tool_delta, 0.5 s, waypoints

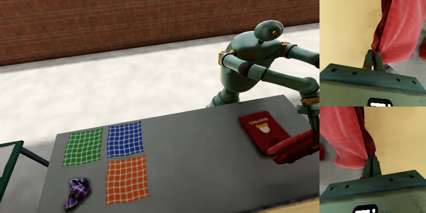R 744 702 397, 17 62 -77, 15 -79 -60, 4. L 920 700 437, 18 62 -77, -13 79 61, 7. Base. Camera 1955, -3 78 62, 100 4 0

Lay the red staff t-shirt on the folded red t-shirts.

R501439600491500501496 L504559602508500499500 B500500500
